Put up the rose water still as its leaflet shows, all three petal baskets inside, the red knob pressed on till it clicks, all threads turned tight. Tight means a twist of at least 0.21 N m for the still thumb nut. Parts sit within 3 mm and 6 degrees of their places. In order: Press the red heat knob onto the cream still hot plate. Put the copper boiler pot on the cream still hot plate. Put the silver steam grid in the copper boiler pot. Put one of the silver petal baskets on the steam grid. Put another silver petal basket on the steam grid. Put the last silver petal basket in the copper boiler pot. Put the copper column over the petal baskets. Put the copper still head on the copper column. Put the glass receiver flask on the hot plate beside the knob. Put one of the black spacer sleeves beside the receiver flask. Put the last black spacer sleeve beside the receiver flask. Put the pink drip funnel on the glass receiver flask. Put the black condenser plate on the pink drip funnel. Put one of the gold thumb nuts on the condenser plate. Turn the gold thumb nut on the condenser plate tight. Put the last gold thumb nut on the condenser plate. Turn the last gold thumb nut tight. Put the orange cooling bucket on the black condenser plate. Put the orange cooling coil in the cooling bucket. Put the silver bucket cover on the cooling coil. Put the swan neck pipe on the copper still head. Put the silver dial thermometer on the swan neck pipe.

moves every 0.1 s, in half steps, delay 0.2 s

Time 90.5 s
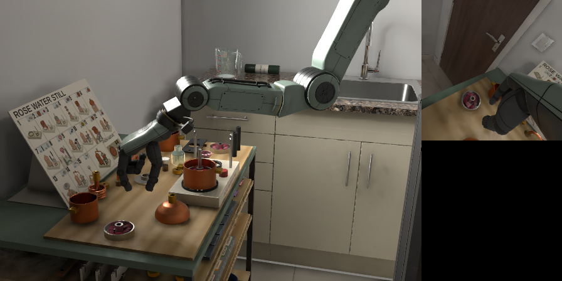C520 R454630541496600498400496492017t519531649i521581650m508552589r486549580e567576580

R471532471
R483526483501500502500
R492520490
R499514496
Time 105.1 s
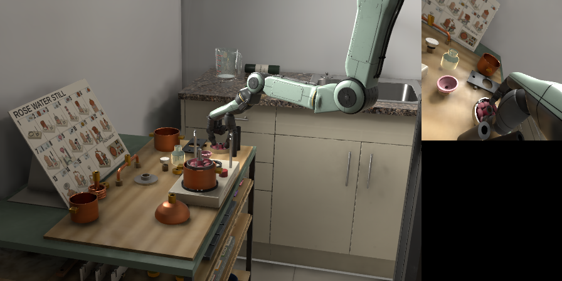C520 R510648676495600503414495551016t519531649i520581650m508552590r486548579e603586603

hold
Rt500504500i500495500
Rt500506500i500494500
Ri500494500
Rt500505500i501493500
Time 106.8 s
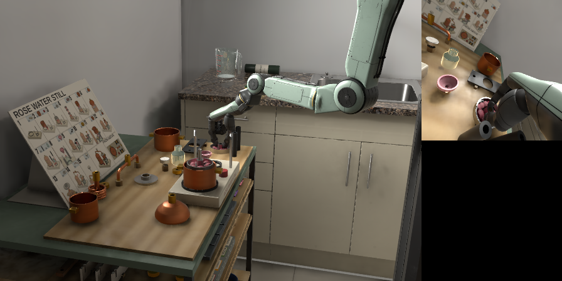C520 R510649676495600503414495551003t518539649i521571650m508552583r487548573e603586603

R500478500
R501460497t504520494m500501497r500501497
R500440494
R497422488
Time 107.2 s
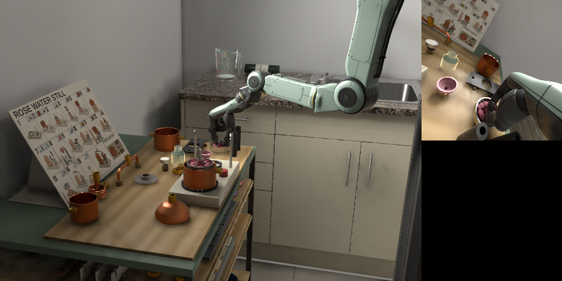C520 R510646676495600503414495551003t518539649i521571650m508552578r486550570e603586603

R495408478m500501498r500502499
R494404464
R491408450
R489418435
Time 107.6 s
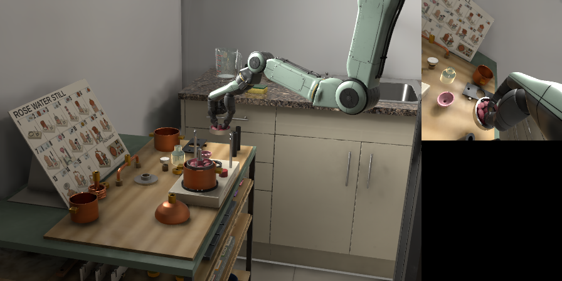C520 R509628672495600503414494551004t519539649i521571650m508554576r486551568e604586602

R486428424
R484438412
R482450406
R482462402
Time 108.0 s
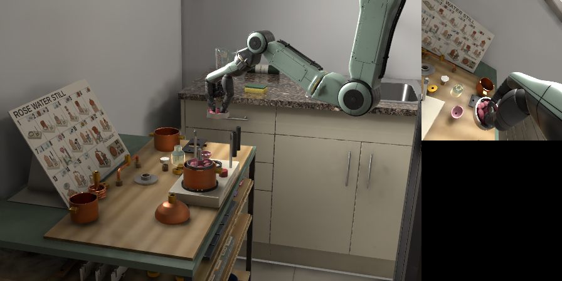C520 R507612659495600503414494551004t519539649i521571650m508554575r486552567e604587600

R482472397
R481480393
R479488394
R479494394
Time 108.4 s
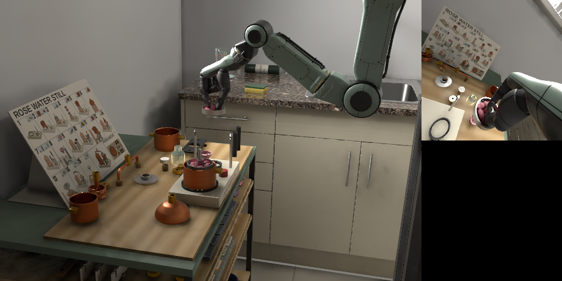C520 R503602635495600503414494551004t519539649i521571650m508554575r486552567e606587598

R481500393t505520493i503481493
R482506395
R482512395
R482516402
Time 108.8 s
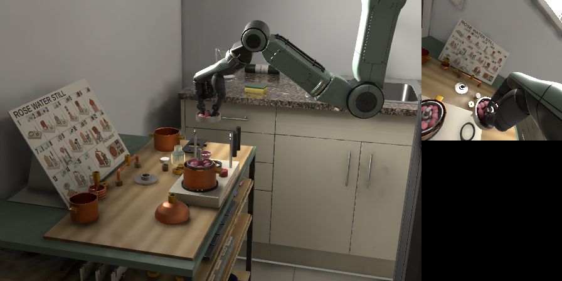C520 R498601612495600503414494551004t519539649i521571650m508554575r486552567e605587596

R484518412
R485520426
R489520442
R494520459
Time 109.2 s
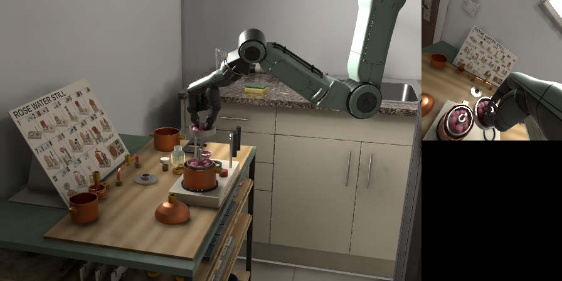C520 R495605593495600503414494551004t520539648i521571650m508554575r486552567e602587594

R497516475
R497512488
R499510496
R500510500
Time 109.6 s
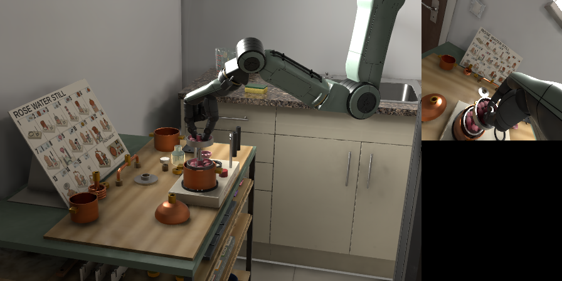C520 R493609583495600503414494551004t520539648i521571650m508554575r486552567e600586593

R501506502
hold
R500500500
hold
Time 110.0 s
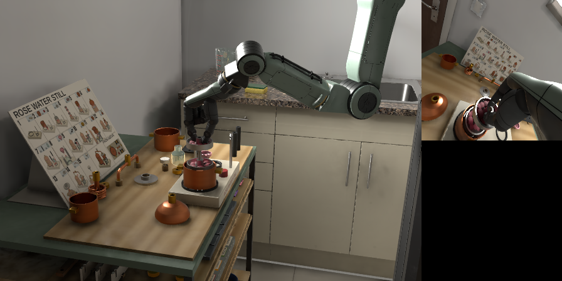C520 R493611583495600503414495551004t520539648i521571650m508554575r486552567e601586593

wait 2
R501502502501500502500
R501506502
R503510501
R500510500
R500508500
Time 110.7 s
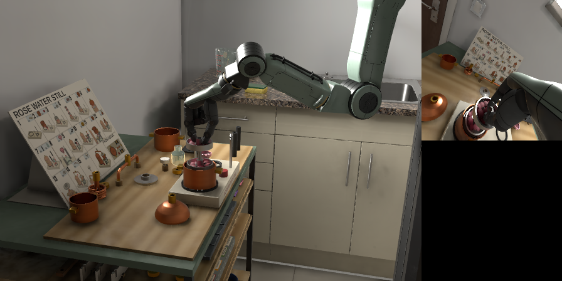C520 R493611583495600503414494551004t520539648i521571650m508554575r486552567e602587593

R500506500
R500508500
R500508500
R500510500
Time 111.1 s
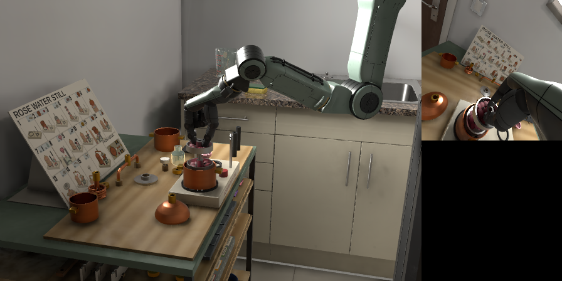C520 R493613583494600503414494551004t520539648i521571650m508554575r486552567e602587593

R500510500
R500510500
R500510500
R500510500
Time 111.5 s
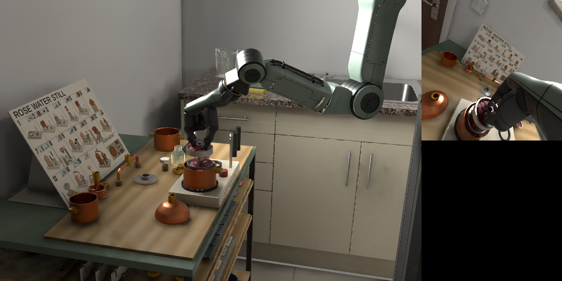C520 R493616583495600503414494551004t520539648i521571650m508554575r486552567e603587593

R500510500
R500510500
R500510500
R500510500
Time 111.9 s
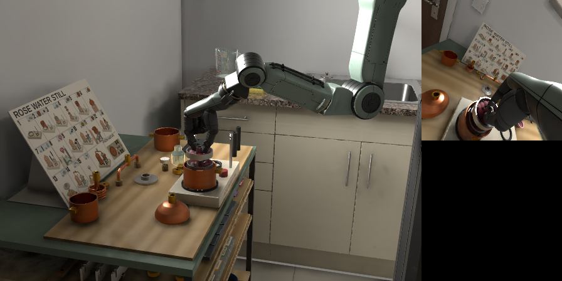C520 R493618583495600503414494551004t520539648i521571650m508554575r486552567e604587594

R503510501
R503508501
hold
hold
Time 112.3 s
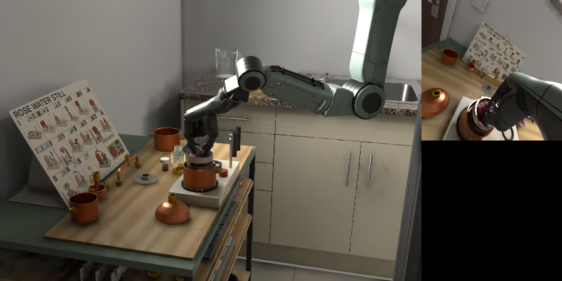C520 R493620583494600503414494551004t520539648i521571650m508554575r486552567e604587594

Rt502515496i502485495
Rt501505499i501495499
Rt500499500i500501500
hold
Rt500499500i500501500
hold
Rt500497500i499502500
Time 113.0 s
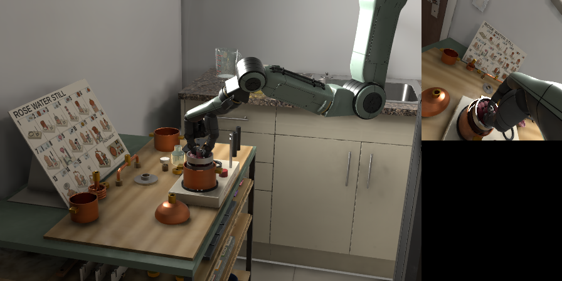C520 R493621583494600503414494551007t519537649i521573651m508554575r486552567e605587594

Rt501494500i499508499m500498503r500498503
Rm500499505r500497507
Rt500497500i499505500m500499510r500497508
Rt500501500i500501500r500498508
Ri500499500m500500504r500499506
Rm500500503
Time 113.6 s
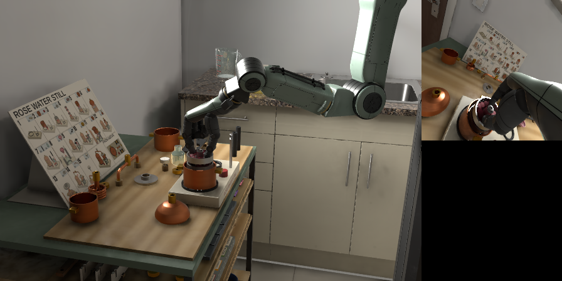C520 R493621583495600503414494551015t520532649i520580650m508552580r487549573e605587594

Rm500500503
hold
R500498500m500500503
R500486500
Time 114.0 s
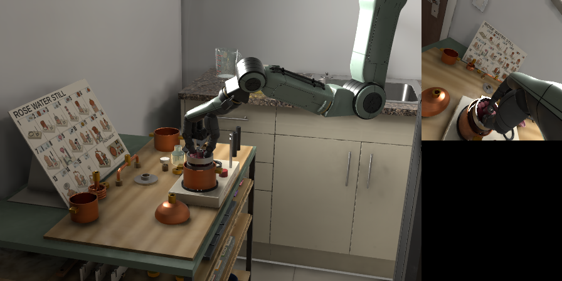C520 R493621583494600503414494551013t520533649i520580650m508552586r487548579e605587594

R498472501t500498500i500501500
R496458510t499494500i499505500
R492450527500504500500t499491500i499508500
R482456557500510500500t500489500i499510500
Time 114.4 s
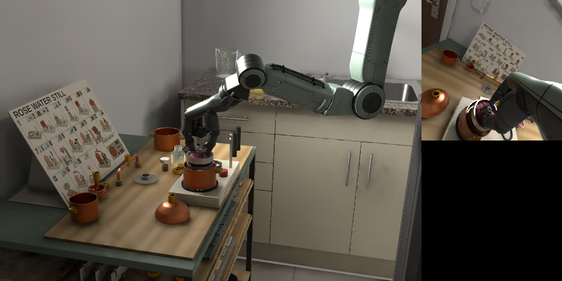C520 R493618583494600503414494551014t520533649i520580650m508552589r487548579e604587594

R473470582499512498500t500489500i499511500
R469482594499514498500t500489500i500511500
R469490599500516500500t500488500i500512500
R469496599500516500500t500488500i500511500
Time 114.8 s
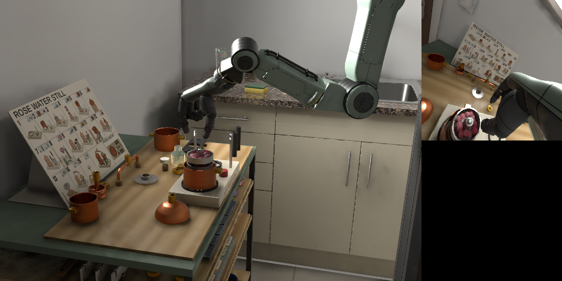C520 R489609594495600502417494555030t519522649i519591650m508552589r487548579e598586594

R469502599502516499500t500488500i500511500
R469504599502516499500t500489500i500511500
R469508599500516500500t500489500i500511500
R469512599500514500500t500489500i500511500
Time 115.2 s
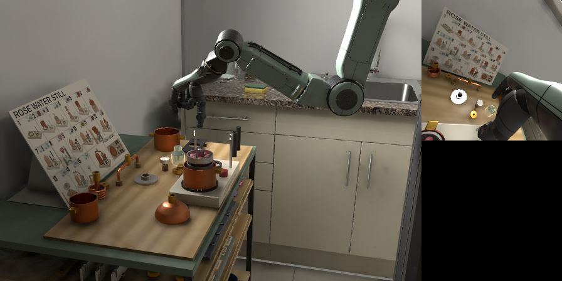C520 R483608616496600502424496565052t519507649i519605650m508552589r487548579e590585596

R469514599502514499500
R468516597502516499500
R470518596502516499500
R470522596500516500500
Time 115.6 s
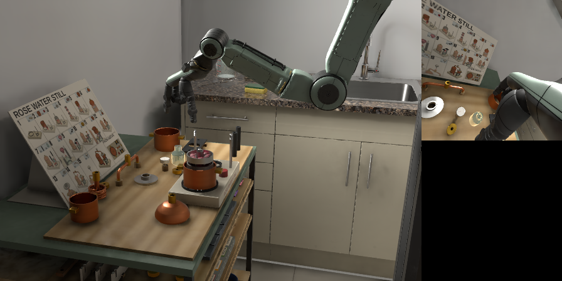C520 R476610638498600502432497573072t519494649i519619650m508552589r487548579e581582602

R469528594501514502500
R468534593503514501500
R471538589502514499500
R475540577501512502500
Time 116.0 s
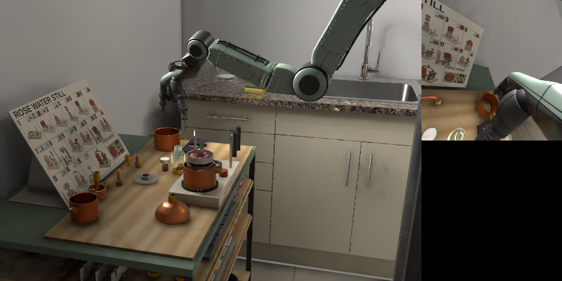C520 R469615660499600501441498580073t519493649i519619650m508552589r487548579e571578610

R480544562501510502500
R486544545503508501500
R490542528503504501500
R494534511
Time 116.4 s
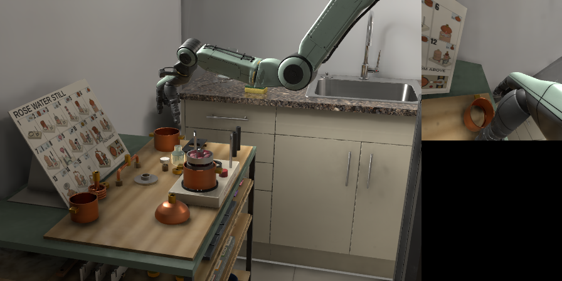C520 R464624678499600501448499586073t519493649i519619650m508552589r487548579e562572618

R497524503
R499514498
R499510498500502500500
R499508498
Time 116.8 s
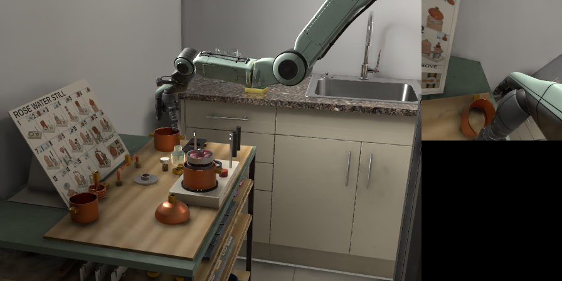C520 R463631682499600502450498587073t519493649i519619650m508552589r487548579e560570620

hold
hold
hold
R500508500
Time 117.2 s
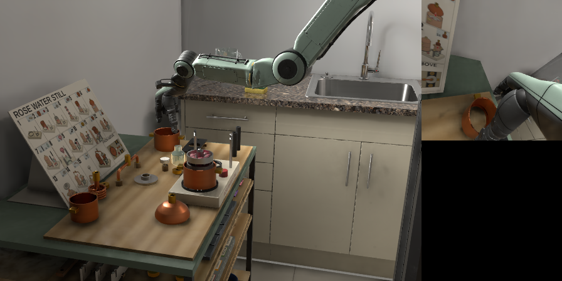C520 R463633682499600502451498587073t519493649i519619650m508552589r487548579e560570620

R500518500
R500524500
R500528500
R500528500
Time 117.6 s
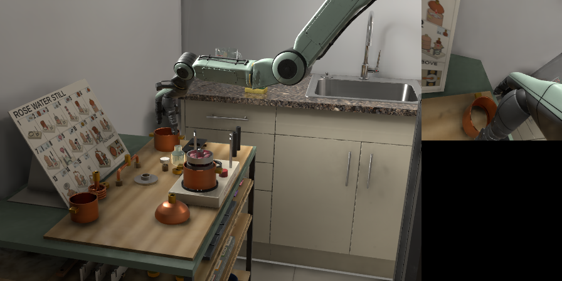C520 R463635682499600502451498587073t519493649i519619650m508552589r487548579e559570620

R502522499
R500516500
R500510500
R500504500
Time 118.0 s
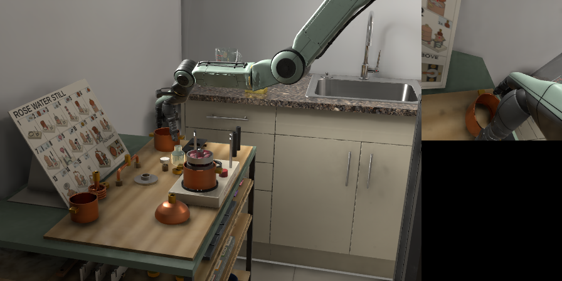C520 R463640682499600502451498587073t519493649i519619650m508552589r487548579e559569620

hold
hold
Rt500504500i500497500
hold
hold
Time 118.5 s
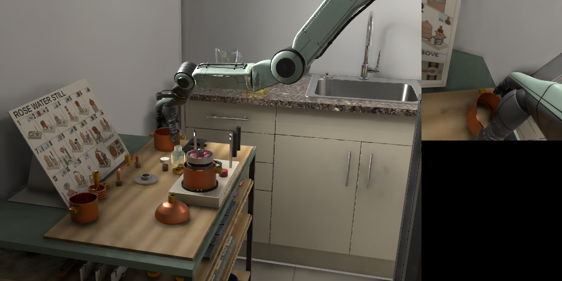C520 R463642682499600502451498587073t519493649i519619650m508552589r487548579e558569620

Rt500503499i500497499
Rt500503500i500496500
Rt500503500i500496500
Rt500505500i500495500
Rt500504500
Rt500499500i500496500
Rt500506501i500494501
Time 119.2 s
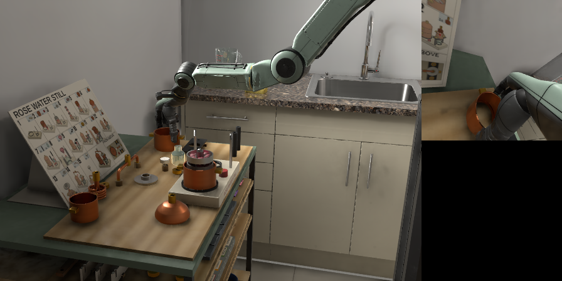C520 R463642682499600502451498587060t520501649i519610650m508552589r487548579e558569620

Rt501522500i502479500m500500497r500501497
Rt502538498i503465498m500499496r500500496
Rt502541496i503461496
Rt502541496i503460496m500500496r500500497
Rm500500496r500500497
Rm500500496r500500497
